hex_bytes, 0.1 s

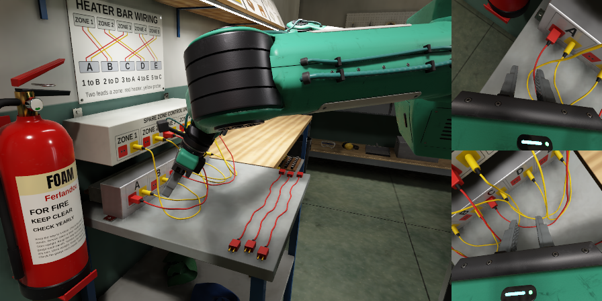R -15 231 935, -34 86 37, 74 1 67, 30. L -139 322 689, -50 87 -1, -4 -1 100, 30. Base. Camera 424, 1 30 95, 100 -3 0

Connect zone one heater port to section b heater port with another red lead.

7A790B80578B8008C2BAB787794792877804741BAB800800800
